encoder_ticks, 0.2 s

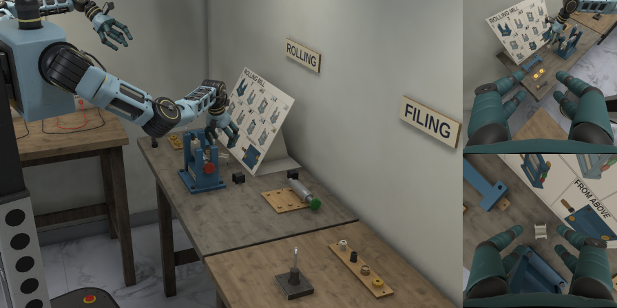R joints 49 16 -48 62 44 -74 89, 618 -118 898, 26 16 -95, 52 -85 0, 50, tips 19 -33 131, 19 33 131, -19 33 131, -19 -33 131. L joints 52 96 -45 110 -46 61 -143, 462 311 1189, 38 -67 -64, -87 -50 0, 47, tips 19 32 131, 19 -31 131, -19 -31 131, -19 31 131. Torso joints 792. Base. Camera -363 -1548 1681, 52 73 -44, 81 -58 0
2609,2231,1498,2756,2545,1205,3059,50,19,-33,131,19,33,131,-19,33,131,-19,-33,131,2640,3141,1533,3299,1522,2740,422,47,19,32,131,19,-31,131,-19,-31,131,-19,31,131,792,0,0,2048

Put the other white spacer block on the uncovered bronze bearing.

2609,2223,1496,2730,2548,1221,3037,50,19,-33,131,19,33,131,-19,33,131,-19,-33,131,2640,3141,1534,3299,1522,2741,423,47,19,32,131,19,-32,131,-19,-32,131,-19,32,131,792,0,0,2048
